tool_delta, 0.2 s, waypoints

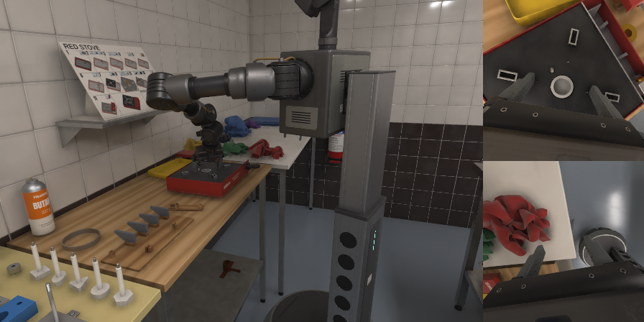R 275 381 1649, -8 98 15, 93 13 -34, 76. L -167 429 1291, -21 87 45, 90 0 43, 107. Camera 513, -1 30 95, 100 2 0

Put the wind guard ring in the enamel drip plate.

R500500500 L500486479501499498500
